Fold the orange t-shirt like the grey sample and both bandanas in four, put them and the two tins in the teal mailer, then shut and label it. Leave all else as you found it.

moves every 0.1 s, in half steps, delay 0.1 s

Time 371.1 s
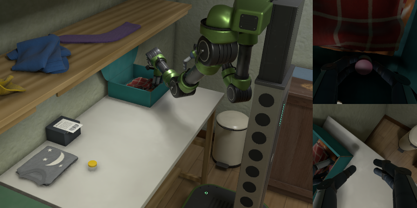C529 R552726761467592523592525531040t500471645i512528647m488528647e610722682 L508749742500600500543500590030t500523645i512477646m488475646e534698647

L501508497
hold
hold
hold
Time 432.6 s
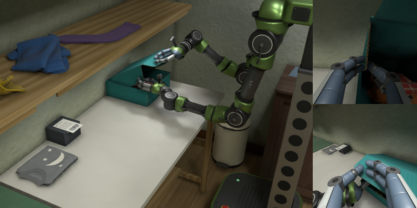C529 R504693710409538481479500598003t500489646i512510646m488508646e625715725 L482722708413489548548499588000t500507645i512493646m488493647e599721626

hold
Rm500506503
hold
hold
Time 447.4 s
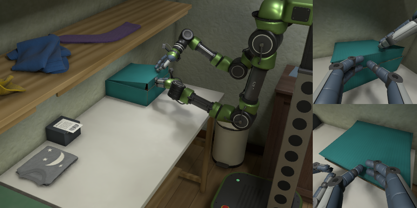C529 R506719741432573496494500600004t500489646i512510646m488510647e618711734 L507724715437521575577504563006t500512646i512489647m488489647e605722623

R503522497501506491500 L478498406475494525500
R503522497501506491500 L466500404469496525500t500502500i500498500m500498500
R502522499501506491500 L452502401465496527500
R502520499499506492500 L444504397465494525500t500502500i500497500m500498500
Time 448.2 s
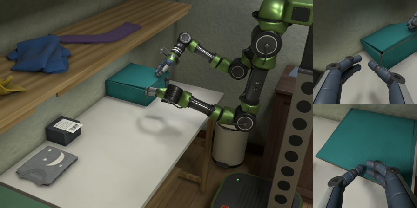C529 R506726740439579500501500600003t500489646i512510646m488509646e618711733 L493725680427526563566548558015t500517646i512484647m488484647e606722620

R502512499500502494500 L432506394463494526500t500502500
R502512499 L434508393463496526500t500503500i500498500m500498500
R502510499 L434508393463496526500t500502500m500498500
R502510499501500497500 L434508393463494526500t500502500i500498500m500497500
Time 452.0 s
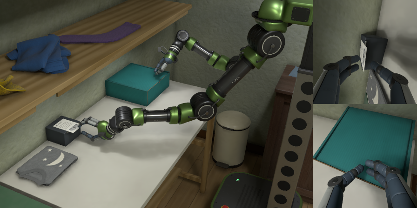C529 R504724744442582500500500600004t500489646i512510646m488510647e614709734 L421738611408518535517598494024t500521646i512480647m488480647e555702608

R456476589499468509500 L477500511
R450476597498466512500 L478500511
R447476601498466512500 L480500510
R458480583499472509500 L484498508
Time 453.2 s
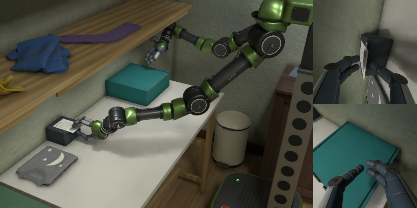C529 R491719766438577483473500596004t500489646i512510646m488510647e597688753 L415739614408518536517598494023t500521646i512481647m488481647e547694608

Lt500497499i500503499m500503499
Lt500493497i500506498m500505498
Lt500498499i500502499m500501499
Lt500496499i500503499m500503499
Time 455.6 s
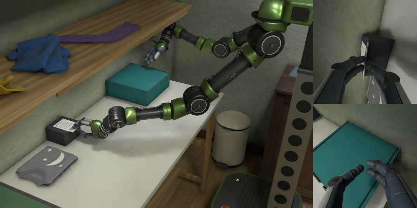C529 R491719766438577483473500596004t500489646i512510646m488510647e597688753 L414738614408518536517598494000t500506645i512493646m488493646e547695608

L508480499
L509478496499500498500
L509476496
L507476497499500496500
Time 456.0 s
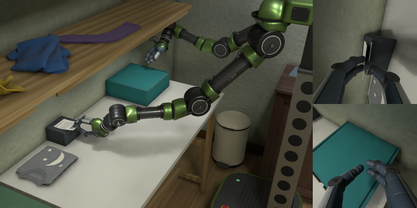C529 R491719766438577483473500596004t500489646i512510646m488510647e597689753 L415735613408518536517598494000t500506645i512493646m488493646e548696608

L508478499
L508480499499500496500
L508484499
hold
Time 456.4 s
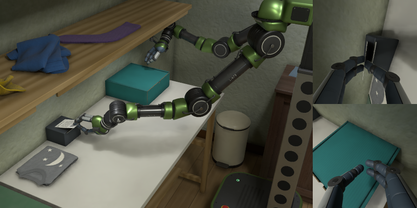C529 R491719766438577483473500596004t500489646i512510646m488510647e596688753 L416732613409521535519598493000t500506645i512493646m488493646e549696608

hold
hold
hold
L506484500
L513468499499500498500
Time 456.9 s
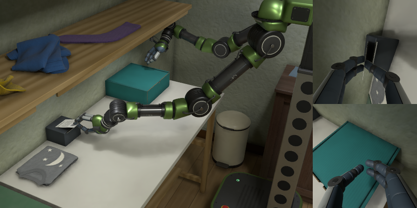C529 R491719766438577483473500596004t500489646i512510646m488510647e596688753 L416732613409521535520598493000t500506645i512493646m488493646e550697608

L520456503
L524450507
L532450520499500498500
L538450530
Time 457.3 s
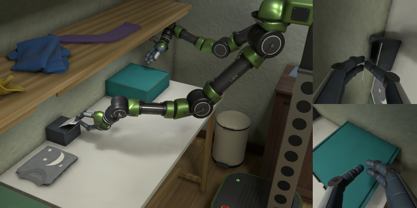C529 R491719766438577483473500596004t500489646i512510646m488510647e596688753 L419726613409522535521598492000t500506645i512493646m488493646e552699608

L546452544499500496500
L551456557
L555464573
L558474587t500493497i500507497m500507497
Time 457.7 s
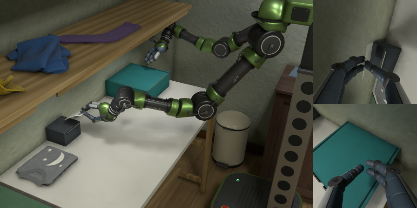C529 R491719766438577483473500596004t500489646i512510646m488510647e596688753 L425719619409524535523597492000t500506645i512493646m488493646e557703612

L563484598
L564488606
L565492610499502498500
L566492612
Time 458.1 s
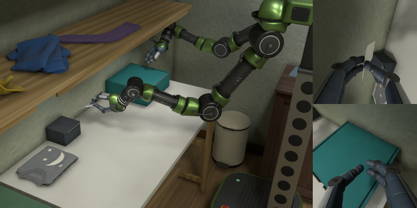C529 R491719766438577483473500596004t500489646i512510646m488510647e596688753 L435716635409524535523597492000t500506644i512493646m488493646e564709618

L566494612
L566496612
L564494612500500500500
L564494612
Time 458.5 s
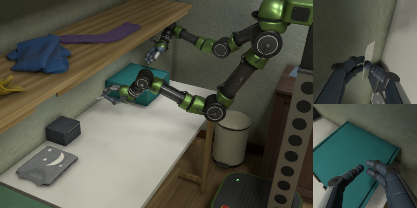C529 R491719766438577483473500596004t500489646i512510646m488510647e596688753 L445715653410525535524597491000t500506644i512493646m488493646e572713624

L564494612
L561494605
L545496575
L526498539
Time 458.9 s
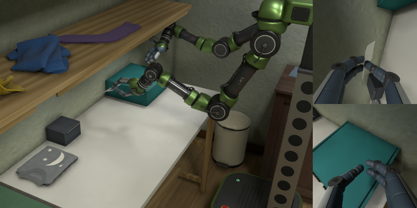C529 R491719766438577482473500596004t500489646i512510646m488510647e596688753 L455714672410526535524597491000t500506644i512493646m488493646e578715630

hold
hold
hold
hold
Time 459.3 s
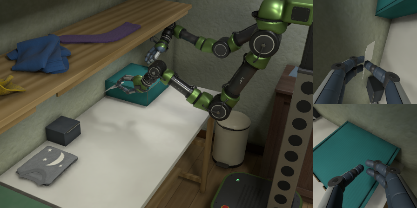C529 R491719766438577482473500596004t500489646i512510646m488510647e596688753 L458714677410525535524597491000t500506644i512493646m488493646e579715631

Lt500494498i500508497m500508496
hold
L501498497
hold
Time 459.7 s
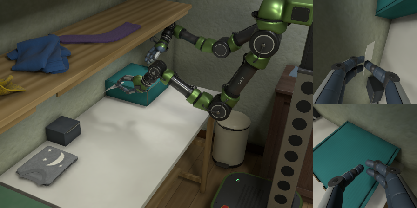C529 R491719766438577482473500596004t500489646i512510646m488510647e596688753 L458714677410525535524597491000t500506645i512493646m488493646e579715631

hold
hold
R501496502490510497500 L515498533
R498496507482520492500 L531498567
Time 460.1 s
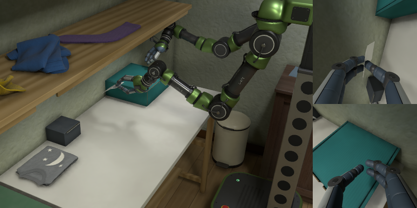C529 R491719766438577482473500596004t500489646i512510646m488510647e596688753 L458714677410525535524597491000t500506645i512493646m488493646e579715631

R498494512474528489500 L544498594
R497494514471532488500 L549498603
R497494514471532486500 L550498605
R496494512471532486500 L550498605
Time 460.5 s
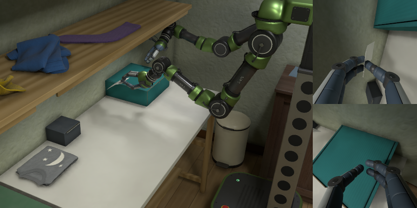C529 R490718768441578481488515598004t500489646i512510646m488510647e597688754 L464714692410525535524597491000t500506645i512493646m488493646e581715635

R496494510471532486500 L550498605
R496494510471534488500 L548498606
R496494512473534487500 L550500605
R496494512473534487500 L550498605
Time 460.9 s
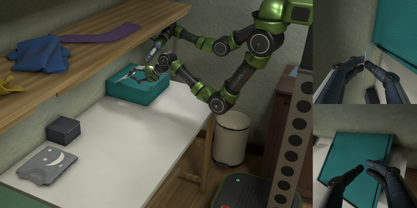C529 R489718770444580479509531595004t500489646i512510646m488510647e597687755 L471714710410525535524597491000t500506645i512493646m488493646e582714642

R496494512471532488500 L549498601
R496494512471532488500 L545500598
R496494512471532488500 L543502593
R495496509471532488500 L540506585
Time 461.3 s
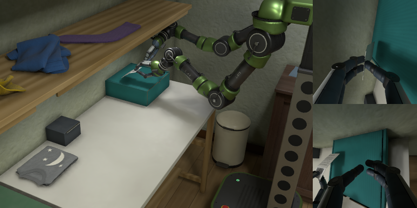C529 R488717773446581476529544585004t500489646i512510646m488510647e598688756 L479714727410525535524597491000t500506645i512493646m488493646e582712649

R489498500473532487500 L534510575
R483502490475532486500 L529512562499500498500
R477504479478534487500 L522514545
R473506476478534487500 L516516530
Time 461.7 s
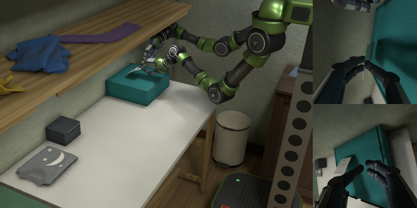C529 R486717773448581474547553570004t500489646i512510646m488510647e598688756 L484716740410526535524597491000t500506645i512493646m488493646e582709656

R473504474478534487500 L510518515499500498500
R473504476478532487500 L507518506499502496500
R473504476478532487500 L504518500496502491500
R476504477478530489500 L506518498493500483500
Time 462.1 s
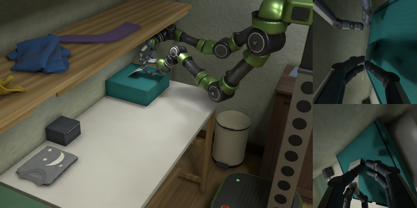C529 R482718769449582473563557553004t500489646i512510646m488510647e597689753 L486719743410527535526596490000t500506645i512493646m488493646e583708658

R483502483484522493500 L507516495492500480500
R491500488492512497500 L509516494491500478500
R498498494 L510518494491500478500
R501498497 L510518494491500478500
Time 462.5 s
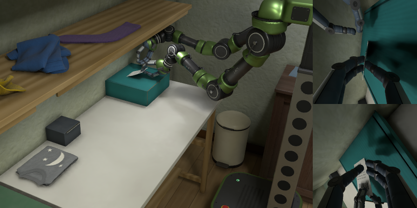C529 R479719767450582472571558540004t500489646i512510646m488510647e597690751 L486723742414539533536592486000t500506645i512493646m488493646e581706660

L512518493491500478500
L512516491491500478500
L509510494
L505506496496500491500
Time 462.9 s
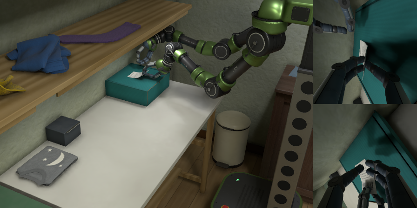C529 R479719767450582472571558540004t500489646i512510646m488510647e597690750 L488726742419549531546587482000t500506645i512493646m488493646e578704662

hold
hold
L501498497
hold
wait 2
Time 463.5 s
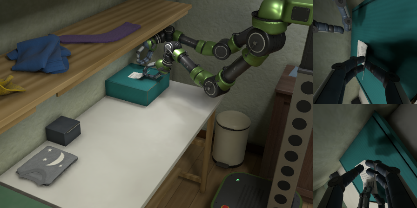C529 R479719767450582472571558540004t500489646i512510646m488510647e597690750 L489727741421553531550585481000t500506645i512493646m488493646e577703663

R502498495
hold
hold
hold
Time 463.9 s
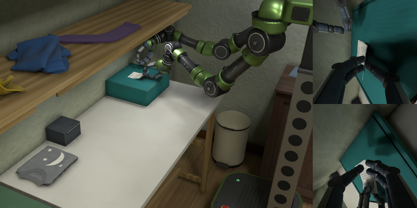C529 R479719766450582472571558540004t500489646i512510646m488510647e597690750 L489727741421553531550585481000t500506645i512493646m488493646e577703663

R487508473
R473520448
R460528427 Li500508496m500507497
R458530422
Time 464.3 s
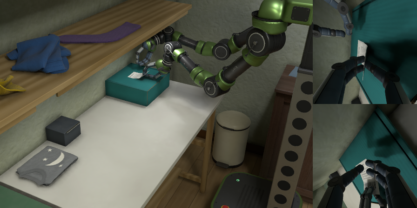C529 R477720763450582472571558540004t500489646i512510646m488510647e596690749 L489727741421553531550585481000t500506645i512493646m488493646e577703663

R466526436
R477522453
R487518467
R492518473
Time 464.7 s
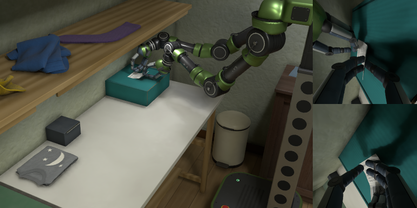C529 R471725752450582472571557540004t500489646i512510646m488510647e593689744 L489727741421553531550585481000t500506645i512494646m488493646e577703663

R494514481
R497510488
R500508496
R502506499
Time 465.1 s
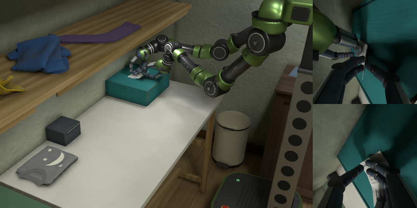C529 R469728749450582472571558540004t500489646i512510646m488510647e592688743 L489727741421553531550585481000t500506645i512494646m488493646e577703663

R502504499
hold
hold
hold
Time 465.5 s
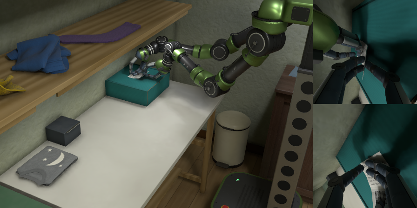C529 R469729749450582472571558540004t500489646i512510646m488510647e592688743 L489727741421553531550585481000t500506645i512494646m488493646e577703663

L501496497t500497499i500504498m500504499
L503492497t500499500i500501500m500501500
L505492496t500502500i500498500m500499500
L506492493t500500499i500500499
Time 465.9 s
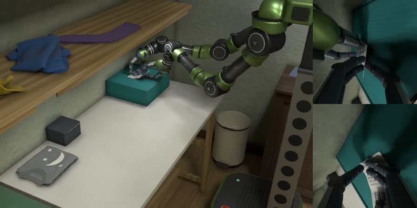C529 R469729749450582472571558540004t500489646i512509646m488510647e592688743 L489727741421553531550585481000t500507645i512493647m488493647e577703663

L508494493t500501500i500499500m500498500
Ri500501501 L509492490t500499500m500499500
L516492485t500510500i500491500m500491500
Ri500502501 L523492478t500506500i500496500m500497500
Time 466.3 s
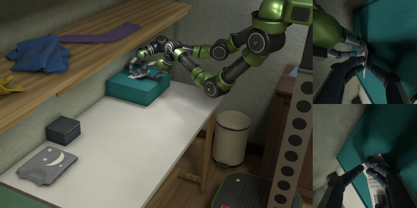C529 R469729749450582472571558540003t500489646i512509646m488509647e592688743 L489726740421553531550585481000t500509646i512492646m488491646e578704662

L529492471t500512499i500492500m500492500
Rm500501500 L532490468t500507499i500496500m500497500
Ri500501500 L532484457t500511498i500492500m500492500
L532476446t500507499m500495500
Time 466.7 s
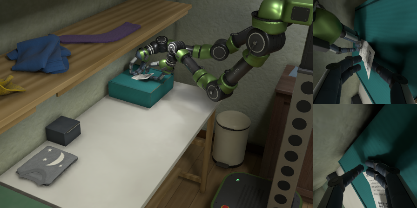C529 R469729749450582472571558540003t500489646i512510647m488509647e592688743 L494725736421553531550585481020t500522645i512484646m488484646e581707659

L532472435t500510499i500492500m500492500
L530470434
L522478453t500504500
Ri500502501
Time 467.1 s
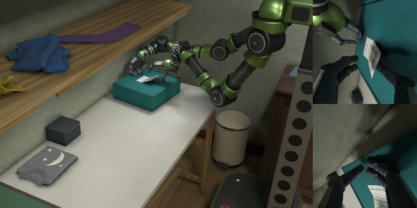C529 R469729749450582472571558540003t500489646i512509646m488509647e592688743 L499720726421553531550585481039t500532644i512476646m488476646e585711653

Lt500498500
Lt500496500
Lt500495501
Ri500503501 Lt500495501
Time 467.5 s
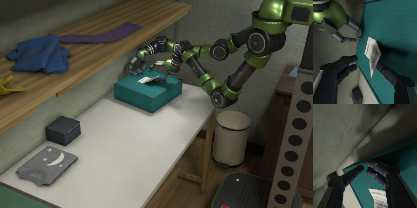C529 R469729749450582472571558540003t500489646i512509646m488509647e592688743 L500720725421553531550585481038t500531645i512475646m488475646e586712651

Rm500502500 Lt500496501
Lt500497500
Lt500498500
L499498498503498497500t500498500
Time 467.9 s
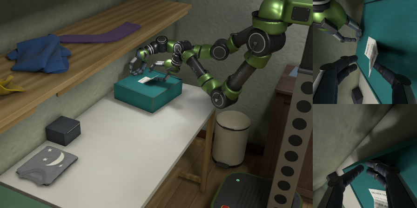C529 R469729749450582472571558540004t500489646i512509646m488510646e592688743 L500720725421553531550585481034t500526646i512475646m488475646e586712651

L497498497508492488500
L495500493511488478500
Ri500504501m500501501 L493500494513484473500
L493502492512482471500
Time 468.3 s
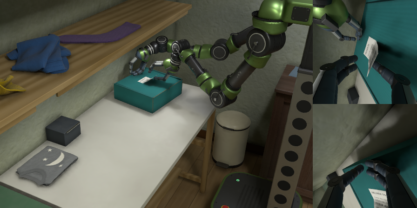C529 R469729749450582472571558540004t500489646i512509646m488510646e592688743 L500720724424558530556581487033t500525646i512475646m488475646e584711652

L493502494514482471500t500501500
L495502493514480471500
L495502493513480473500
L496502495510482477500
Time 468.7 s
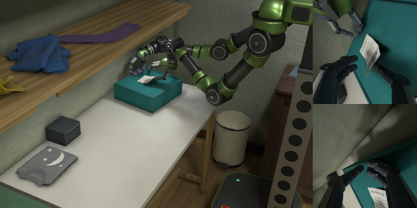C529 R469729749450582472571558540004t500489646i512510646m488510647e592688743 L498720723431567527570572500033t500525646i512475646m488475646e580709653

hold
hold
L502498499t500501499
hold
